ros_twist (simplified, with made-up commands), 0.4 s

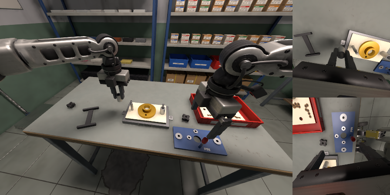R 340 -187 123, 0 0 -100, -100 -8 0, 110. L 469 135 117, 0 0 -100, -12 -99 0, 23. Base. Head 1 40. Camera 125 2 400, 76 2 -64, 2 -100 0

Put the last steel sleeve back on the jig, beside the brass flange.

right_twist: {linear: {x: -0.028, y: -0.032, z: -0.046}, angular: {x: 0.01, y: -0.01, z: -0.37}}
right_gripper: {position: 0.110}
left_twist: {linear: {x: -0.016, y: -0.120, z: 0.032}, angular: {x: 0.01, y: 0.00, z: 0.00}}
left_gripper: {position: 0.001}
cmd_vel: {linear: {x: 0.000, y: 0.000}, angular: {z: 0.000}}
head: {pan: 0.00, tilt: 0.00}
